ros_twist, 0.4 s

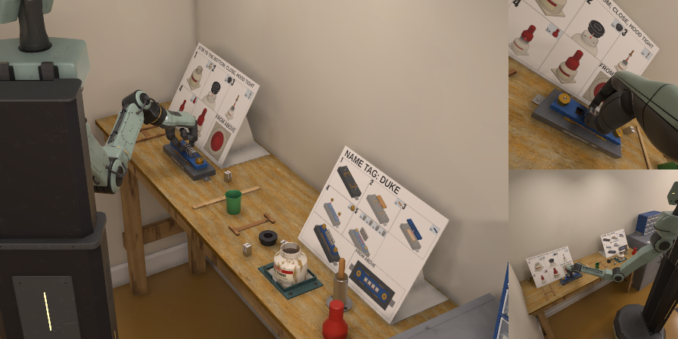R 765 -235 62, 11 -17 -98, 47 -86 20, 6, tips 20 38 148, 21 73 151, 9 54 76, -13 52 68. Base. Camera -1559 -460 1366, 86 0 -52, 0 -100 0

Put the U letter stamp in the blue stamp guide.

twist: {linear: {x: 0.000, y: 0.000, z: 0.000}, angular: {x: 0.00, y: 0.00, z: 0.00}}
gripper: {position: 0.018}
thumb: {thumb_x: 0.000, thumb_y: -0.022, thumb_z: 0.001}
index: {index_x: -0.003, index_y: 0.023, index_z: -0.001}
middle: {middle_x: 0.000, middle_y: 0.000, middle_z: 0.009}
ring: {ring_x: 0.000, ring_y: -0.008, ring_z: 0.017}
cmd_vel: {linear: {x: 0.000, y: 0.000}, angular: {z: 0.000}}
